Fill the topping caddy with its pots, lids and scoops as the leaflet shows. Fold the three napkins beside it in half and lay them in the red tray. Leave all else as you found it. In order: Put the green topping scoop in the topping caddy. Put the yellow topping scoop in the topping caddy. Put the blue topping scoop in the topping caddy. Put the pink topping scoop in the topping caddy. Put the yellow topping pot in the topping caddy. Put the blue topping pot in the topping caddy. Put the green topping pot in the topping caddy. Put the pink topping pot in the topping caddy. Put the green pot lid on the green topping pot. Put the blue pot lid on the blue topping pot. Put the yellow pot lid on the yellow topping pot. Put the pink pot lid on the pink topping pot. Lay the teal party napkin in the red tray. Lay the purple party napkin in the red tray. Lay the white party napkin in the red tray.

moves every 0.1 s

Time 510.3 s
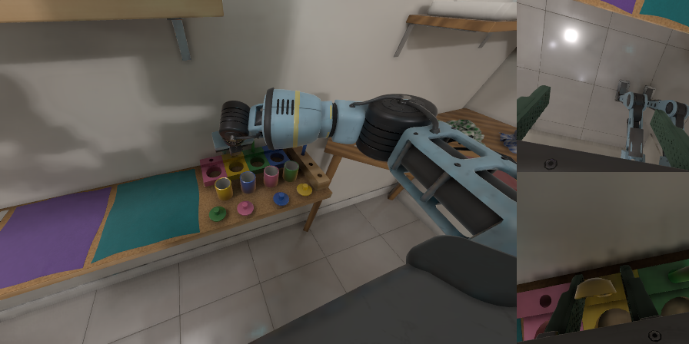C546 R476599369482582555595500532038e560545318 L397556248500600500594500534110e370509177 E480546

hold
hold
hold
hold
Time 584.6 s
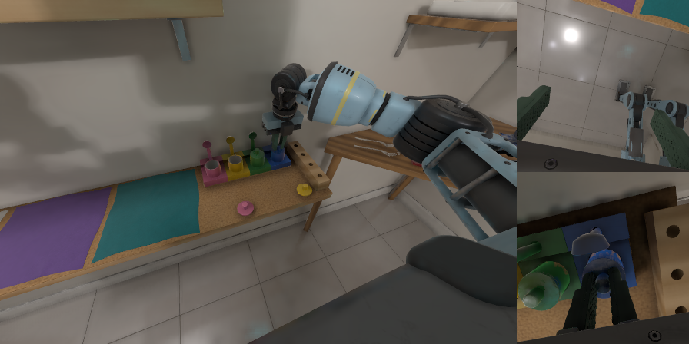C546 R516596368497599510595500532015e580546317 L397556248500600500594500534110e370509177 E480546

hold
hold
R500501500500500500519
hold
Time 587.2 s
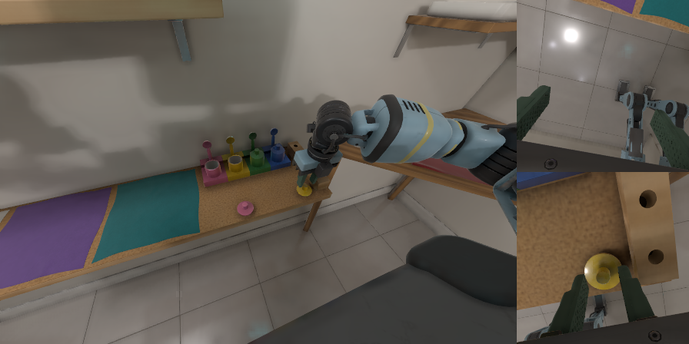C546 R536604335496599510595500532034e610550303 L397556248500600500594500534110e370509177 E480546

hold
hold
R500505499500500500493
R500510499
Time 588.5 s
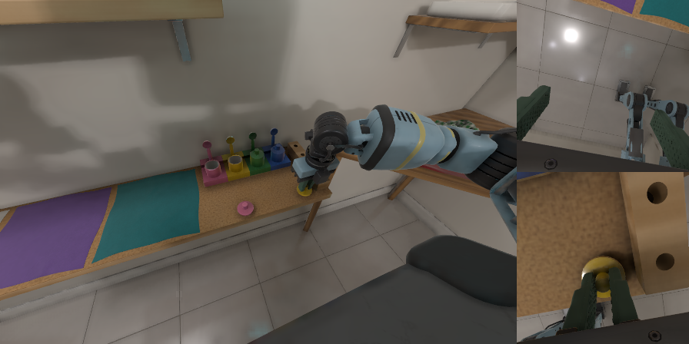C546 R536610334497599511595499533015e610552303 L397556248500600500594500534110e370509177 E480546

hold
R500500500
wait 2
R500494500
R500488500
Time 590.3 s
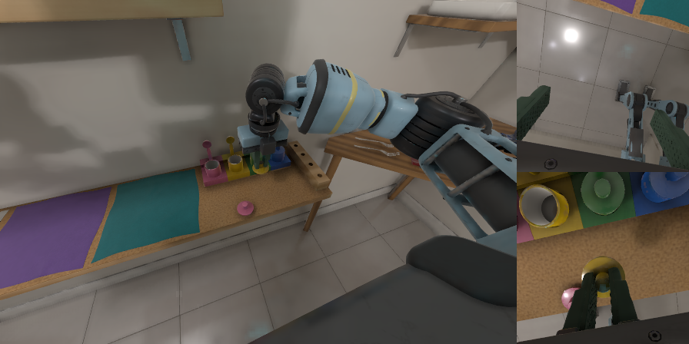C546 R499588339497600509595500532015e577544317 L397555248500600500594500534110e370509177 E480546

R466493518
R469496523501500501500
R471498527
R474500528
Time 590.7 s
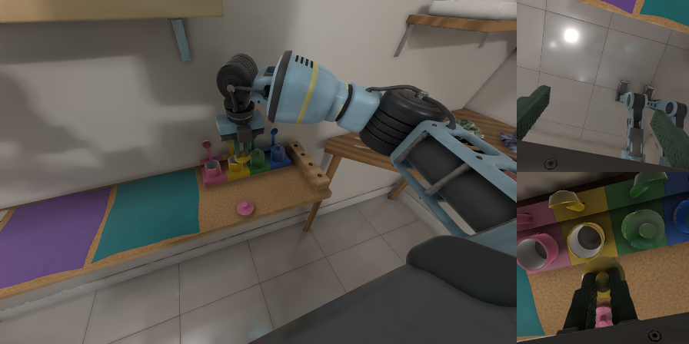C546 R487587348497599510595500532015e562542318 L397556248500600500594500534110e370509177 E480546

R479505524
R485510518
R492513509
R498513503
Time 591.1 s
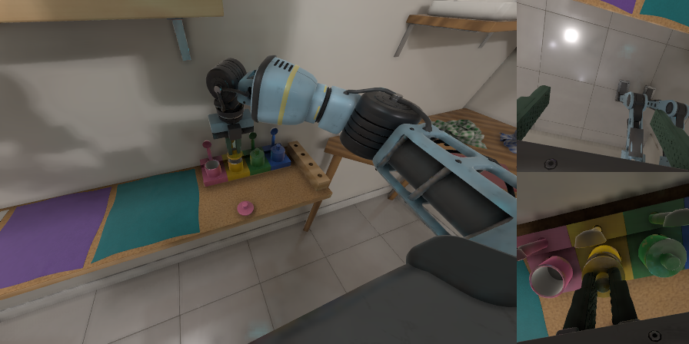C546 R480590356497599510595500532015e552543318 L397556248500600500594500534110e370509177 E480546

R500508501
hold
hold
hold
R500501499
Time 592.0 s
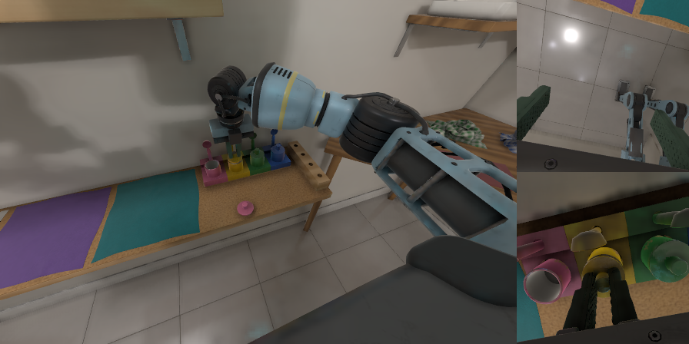C546 R480594356496599510595500532015e552545318 L397556248500600500594500534110e370509177 E480546

R500506500
R500506500
R500506500
R500506500
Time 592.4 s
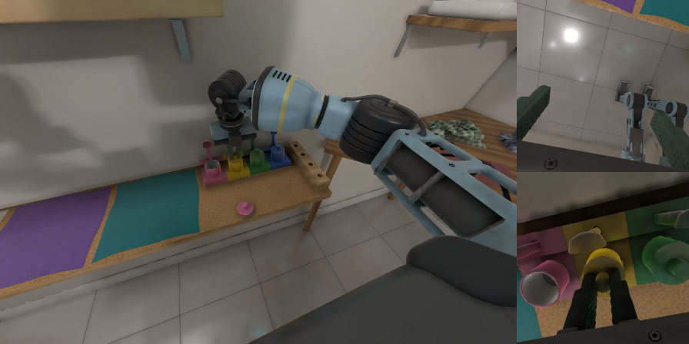C546 R480596356497599511595500532015e552546318 L397556248500600500594500534110e370509177 E480546

R500509500
R500500501
R500500500
hold
hold
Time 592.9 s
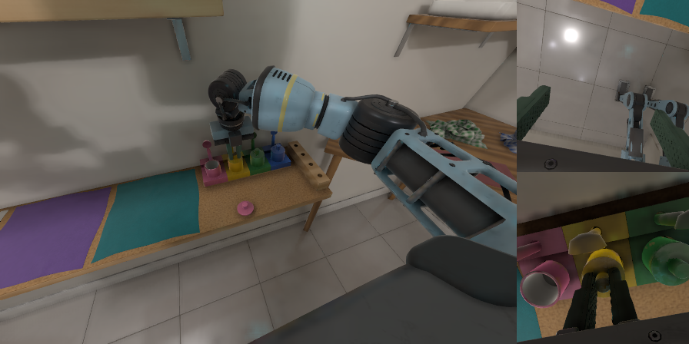C546 R480596356497599510595500532015e552546318 L397556248500600500594500534110e370509177 E480546

hold
hold
R500501500500500500519
hold
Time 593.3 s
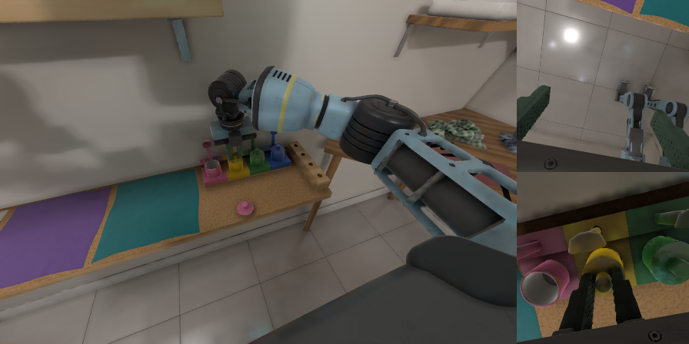C546 R480596356497599510595500532020e552546318 L397556248500600500594500534110e370509177 E480546

hold
hold
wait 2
R500493500
R501486500
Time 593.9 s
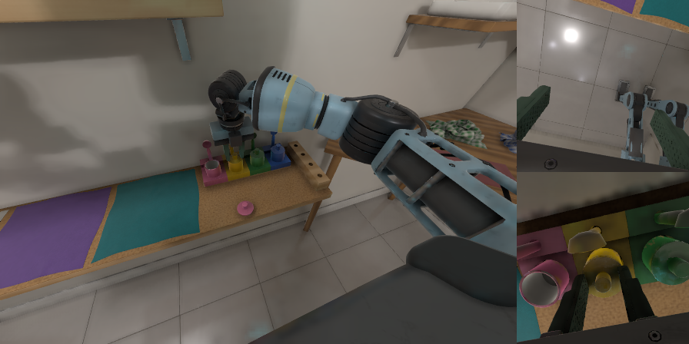C546 R480595355497599510595500532034e552546318 L397556248500600500594500534110e370509177 E480546

R501479498
R502477493499501500500
R505485479
R508498466
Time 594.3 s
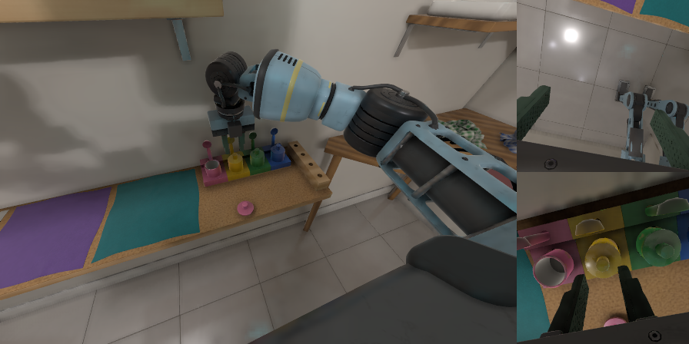C546 R481587353496599510595500531034e555542318 L397556248500600500594500534110e370509177 E480546

R510506459
R510507458
R510507458
R510508459
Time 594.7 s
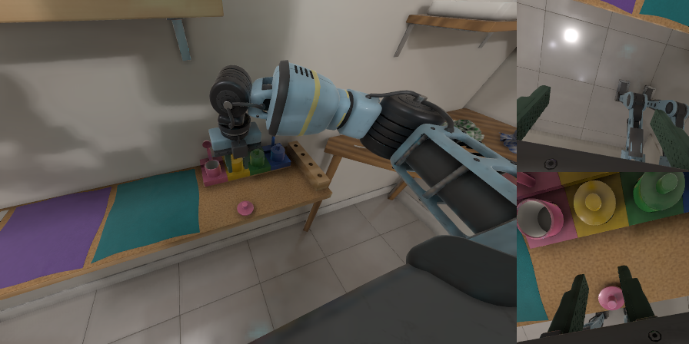C546 R485589334496599510595500531034e563544318 L397556248500600500594500534110e370509177 E480546

R510514462
R510521467
R507525476
R505525485
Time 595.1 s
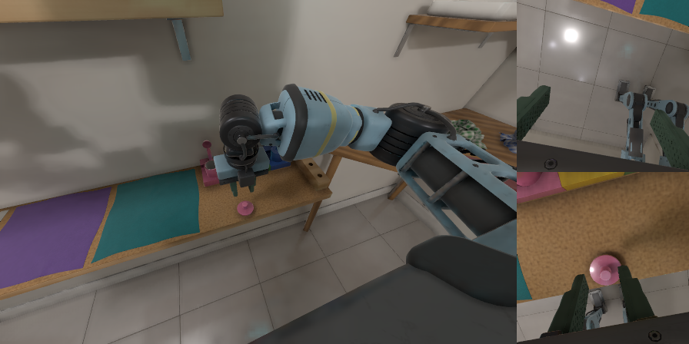C546 R489597320496599510595500531034e568549318 L397556248500600500594500534110e370509177 E480546

R502522493
R501517498
R500509500
hold
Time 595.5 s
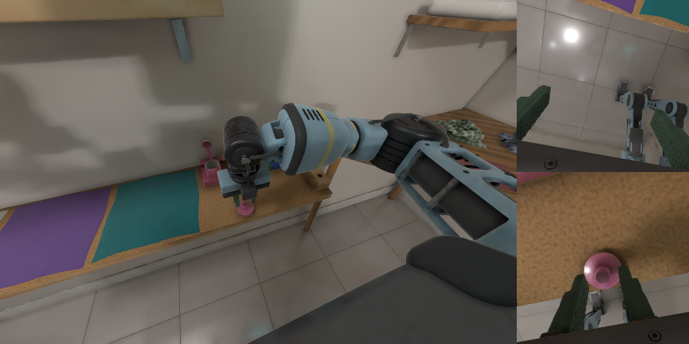C546 R490604318496599510595500531034e569553318 L397556248500600500594500534110e370509177 E480546

hold
hold
R499504500500499500493
R499509500501499499500
R499512500
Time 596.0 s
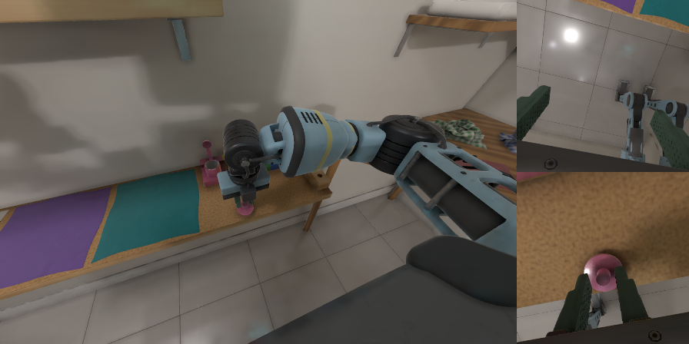C546 R490606318497599510595500532027e568554318 L397556248500600500594500534110e370509177 E480546

R500511500
R500507500
hold
hold
hold
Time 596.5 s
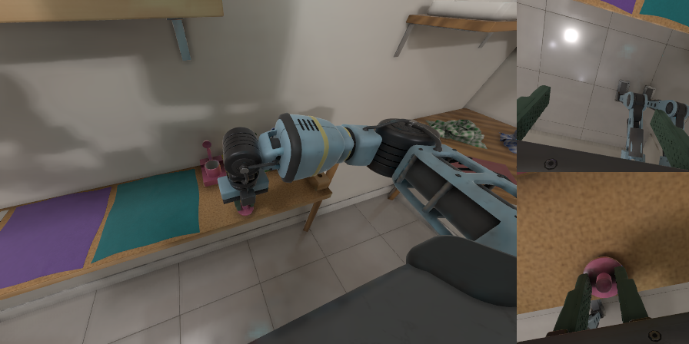C546 R489609318497599510595499532027e568555317 L397556248500600500594500534110e370509177 E480546

R500500500500500500473
hold
hold
hold
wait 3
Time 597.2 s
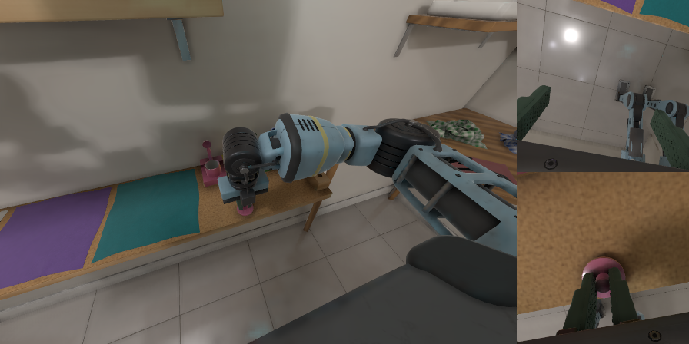C546 R489609318497599510595499532015e568555317 L397556248500600500594500534110e370509177 E480546

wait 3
R500495500
R500488500
R499480501499500501500
R496476503
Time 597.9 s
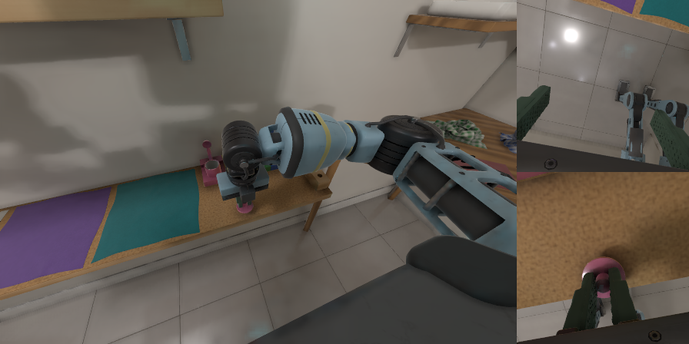C546 R489606318497599510595500532015e568553318 L397556248500600500594500534110e370509177 E480546

R488475508
R480476514
R475478518
R473480519
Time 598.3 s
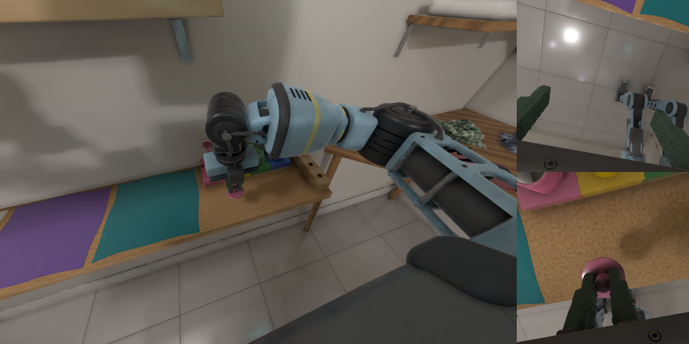C546 R482594324497600509595500532015e561548318 L397556248500600500594500534110e370509177 E480546

R473482521
R474484524
R477489527
R479493531
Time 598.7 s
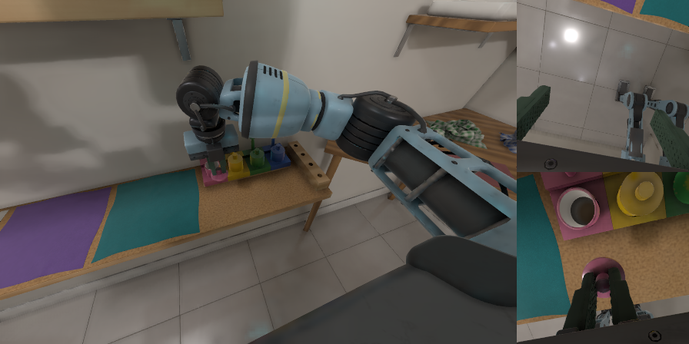C546 R471588334497600509595500532015e548543317 L397556248500600500594500534110e370509177 E480546

R481496533
R482499533
R486505528
R490511521
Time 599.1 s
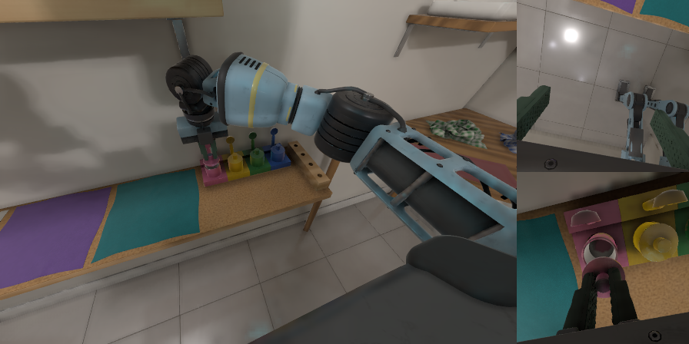C546 R464587347497600509595500532015e537542314 L397556248500600500594500534110e370509177 E480546

R495514511
R498513504
R500508500
hold
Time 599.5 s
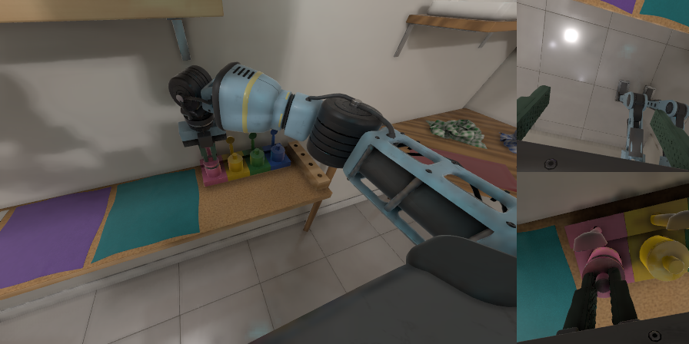C546 R462593350496599510595500532015e535544314 L397556248500600500594500534110e370509177 E480546

hold
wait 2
R499501500
R499502501
R500504501
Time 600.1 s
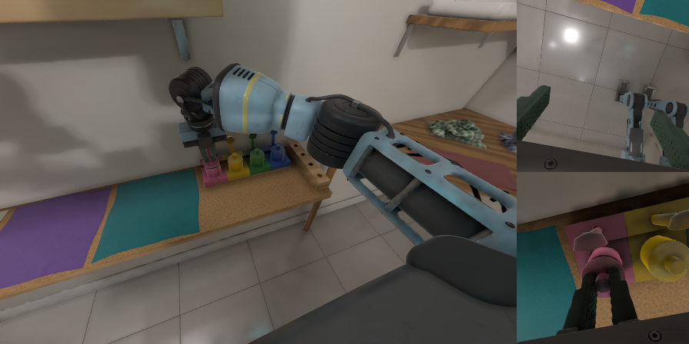C546 R462593350496599510595500532015e535544313 L397556248500600500594500534110e370509177 E480546

R500506500
R500506500
R500506500
R500506500
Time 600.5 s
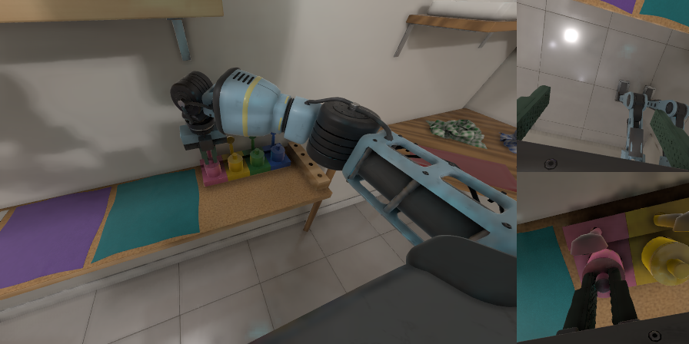C546 R462595350496599510595500532015e535545313 L397556248500600500594500534110e370509177 E480546

R500507500
R500509500
R500500501500500500500
hold
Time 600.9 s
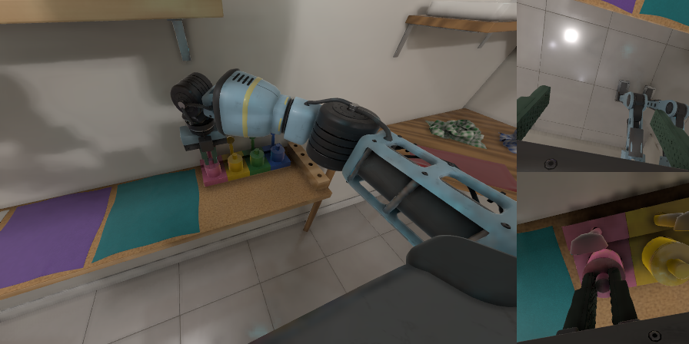C546 R462595350497599510595500532015e534545314 L397556248500600500594500534110e370509177 E480546

R500501500
hold
hold
hold
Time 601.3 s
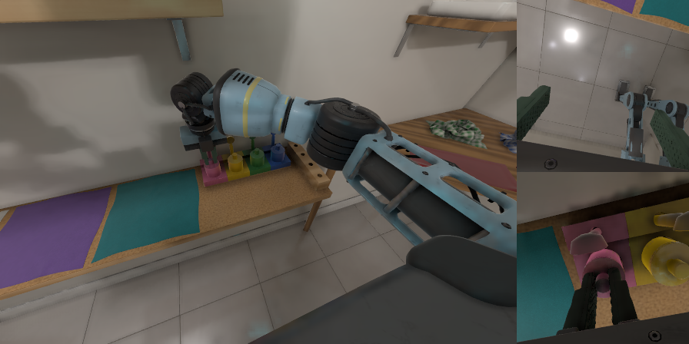C546 R462595350497599510595500532015e535545314 L397556248500600500594500534110e370509177 E480546

R500501500499500500519
hold
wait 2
R500499500
hold
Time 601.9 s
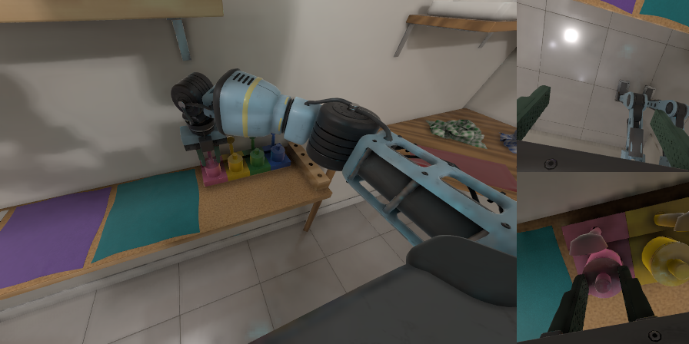C546 R462595350497600509595500532034e535545313 L397556248500600500594500534110e370509177 E480546

hold
hold
R500493500
R500486500
R501477497501500500500
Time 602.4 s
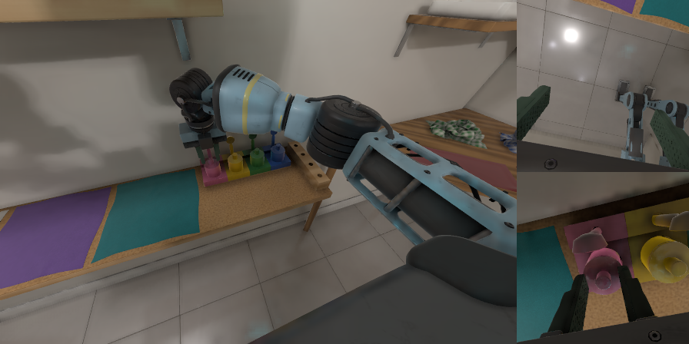C546 R462593350497599509595500532034e534544313 L397556248500600500594500534110e370509177 E480546

R503474491
R508479478
R513489464
R516496458
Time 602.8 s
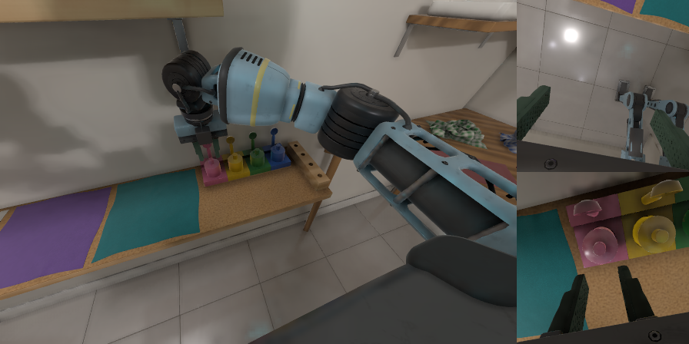C546 R465584341496599511595500532034e541540315 L397556248500600500594500534110e370509177 E480546

R516498456
R515498455
R515498455
R515499455
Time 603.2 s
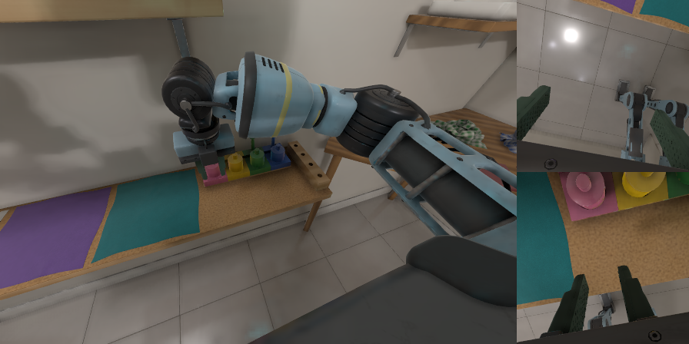C546 R472583322496599511595500532034e550541317 L397556248500600500594500534110e370509177 E480546

R515499457
R514499461e508497501
R512499467e505488500
R509500475e505487500
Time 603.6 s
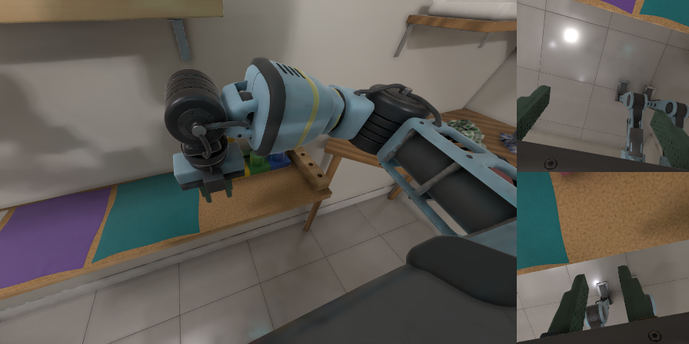C546 R477582306496599511595500532034e554539318 L397556248500600500594500534110e370509177 E480546

R506500482
R503500491
R501500497
hold
hold
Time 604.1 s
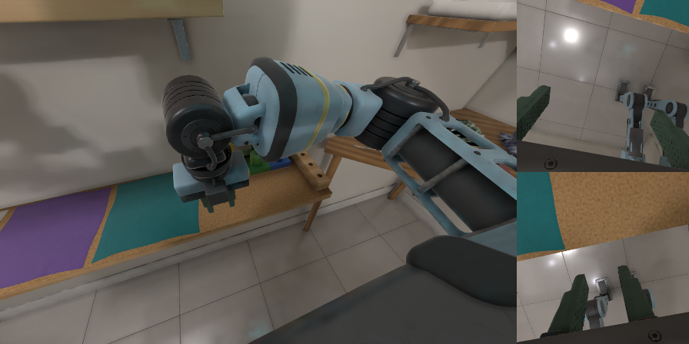C546 R479582301496599510595500532034e554538318 L397556248500600500594500534110e370509177 E480546

E508496
E529487
E560473
E594457
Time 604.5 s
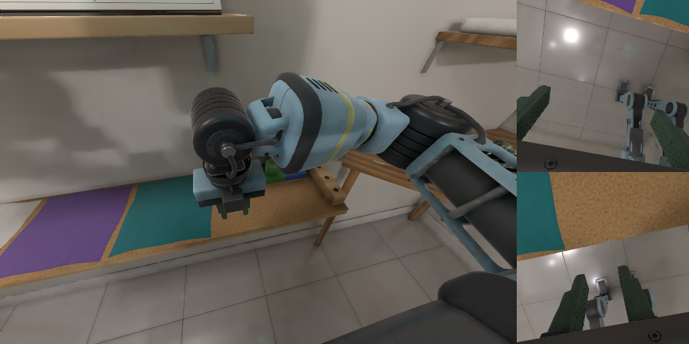C543 R490584302498599511598500518034e566539308 L401557262500600500598500520110e364510195 E488542

E622444
E641436
E646434
E638438
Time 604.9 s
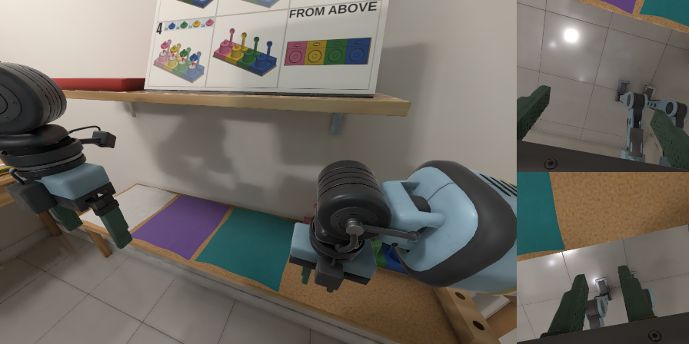C529 R526589296503599510595500468034e596544264 L429562303500600500596500471110e364515263 E517529

E616447
E584462
E549478
hold
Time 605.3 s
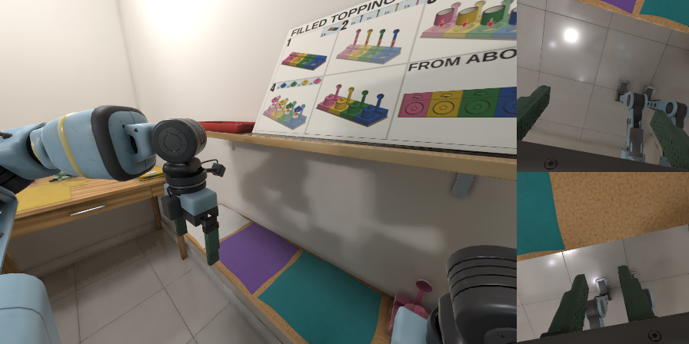C518 R552593278507599508573500431034e603549219 L468567325500600500574500433110e391520316 E542518

hold
hold
hold
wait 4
L498501501
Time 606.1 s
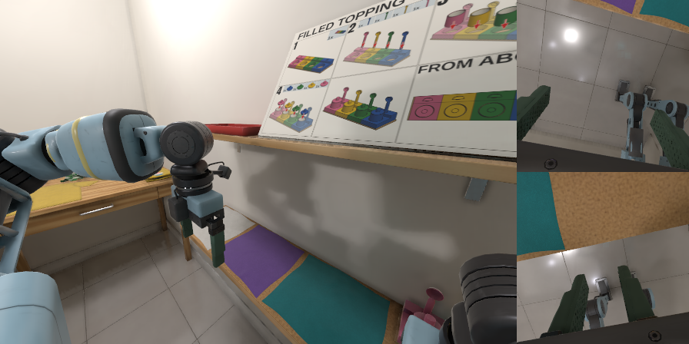C518 R553593277507599508572500430034e602549217 L469567325500600500573500432110e393520317 E543517

L496502503500501499500e496505499
L495503504499502499500e494505498
L494504504499502498500e493508498
L493505505499502498500e491510498
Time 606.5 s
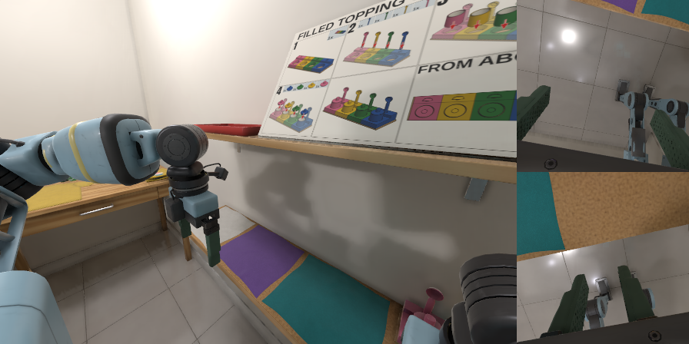C518 R553593277507599508572500430034e602549217 L467568327502600499572497430110e390523317 E543517

L492506505499503498500e490512498
L492507505499505498500e490514498
L492509505499506497500e490517498
L492511505499506497500e489519498
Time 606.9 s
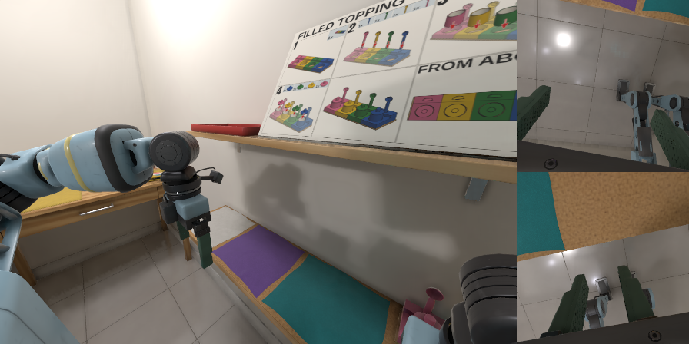C518 R553593277507599508572500430034e602549217 L463572329506600496566493425110e386529316 E543517

L494512504498507497500e491520500
L496514503498509496500e493523501
L498515503498510496500e495523502
L501516502498512496500e497525504
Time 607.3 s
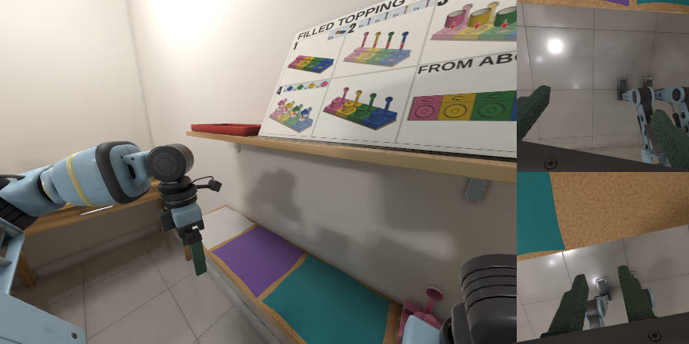C518 R553593277507599508572500430034e602549217 L462578331511599492555487417110e383539316 E543517

L504517500498514496500e500526506
L507517499499515496500e502525507
L510516498499516496500e506524509
L513516496500517496500e509524511
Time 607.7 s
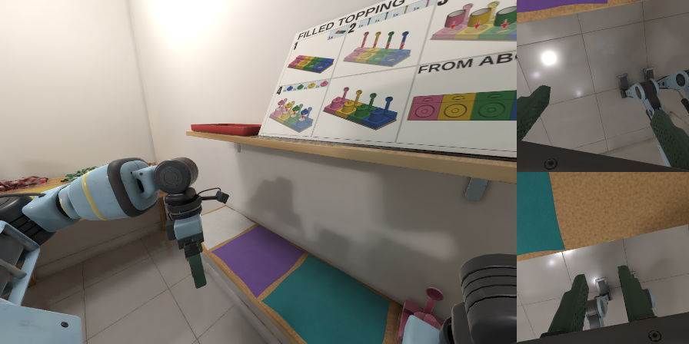C518 R553593277507599508572500430034e602549217 L466585330515598487533483407110e384549319 E543517

Re501500500 L515516495500519497500e512522512
L517514495501520497500e516519514
L520512494502521497500e519516515
L521512493502521498500e520514515
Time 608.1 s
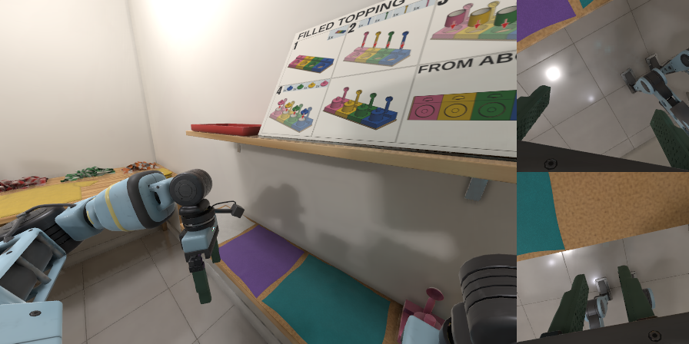C518 R553593277507599508572500430034e602549217 L473591327515598484503484401110e390558325 E543517

L520509493503521498500e522508514
L520508493503521499500e522506514
L519507493504520500500e523504514
L518506494505520500500e521501512
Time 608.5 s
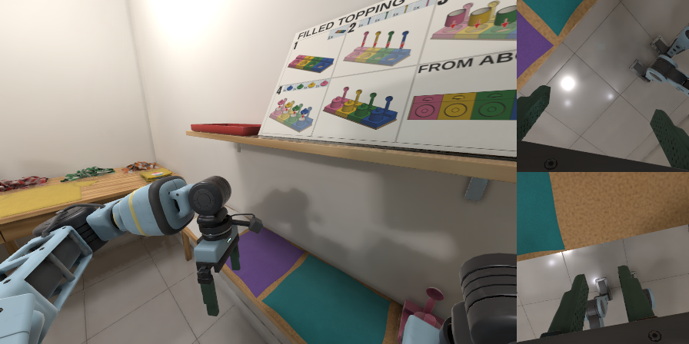C518 R553593277507599508572500430034e602549217 L482594324511598485473489405110e400561331 E543517

L516504494505519501500e520498511
L514503494505518501500e521495510
L513503496506517502500e520495510
L512501497506515502500e518492508
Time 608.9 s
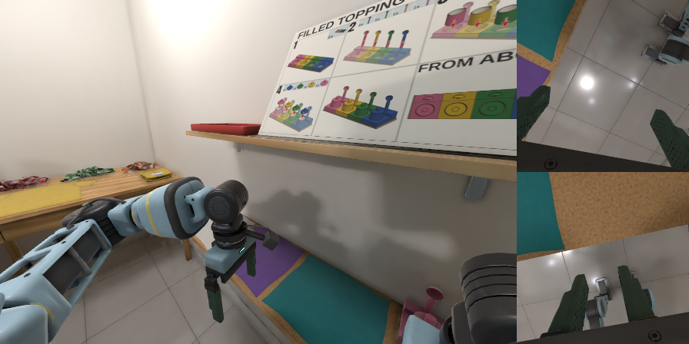C518 R553593277507599508572500430034e602549217 L488595322505600492448495415110e409559335 E543517

L510500497505514502500e516492507
L508501498504512502500e514491505
L506501498504510502500e512493504
L505499499504508501500e508494503
